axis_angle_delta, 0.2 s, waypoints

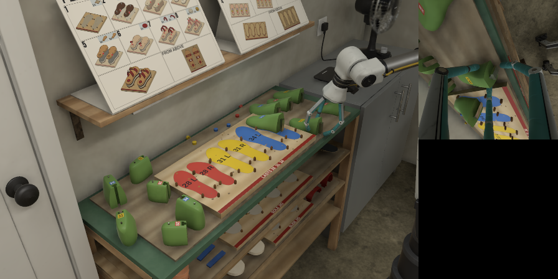R 503 -338 31, 33 2 -94, -52 84 -17, 56, tips 0 -31 199, 34 19 199, -28 19 199. Base. Camera -86 848 785, 59 -61 -53, -74 -67 -5

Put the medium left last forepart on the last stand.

position: 0.2 0.0 0.0; rotation: -0.01 -0.97 0.26 0.2; gripper: 3.3; thumb: 0.0 2.9 -0.9; index: -4.2 -2.3 -1.5; middle: 3.8 -2.7 -1.6
base: 0.0 0.0 0.0
